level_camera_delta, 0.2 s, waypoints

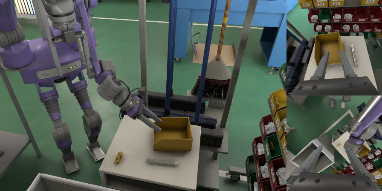R -228 376 654, 0 100 0, 86 0 51, 80. L 42 643 664, 72 69 -8, -11 0 -99, 36. Camera 751, -1 60 80, 100 2 0

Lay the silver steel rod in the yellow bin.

R500500500 L469504461500503499503
